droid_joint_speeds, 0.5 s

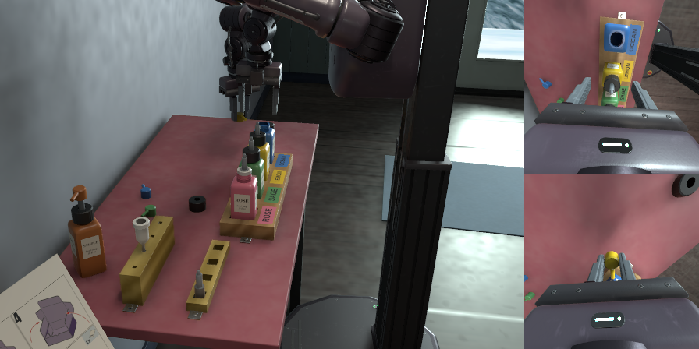R joints 93 61 -111 120 -73 -8 24, 381 -245 126, 0 0 -100, -82 -57 0, 26. L joints 110 1 -103 113 -71 12 106, 314 -63 218, 1 -1 -100, -100 9 -1, 75. Torso joints 770. Base. Camera 227 1405 762, 5 -89 -45, -100 -6 1

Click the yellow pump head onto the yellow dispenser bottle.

[0.60, -0.73, -0.15, 0.29, 0.10, 0.44, 2.50, 0.87, 0.26, 0.82, -0.29, 0.45, 0.09, 0.04, -0.43, 0.50, -0.002, 0.000, 0.000, 0.000]
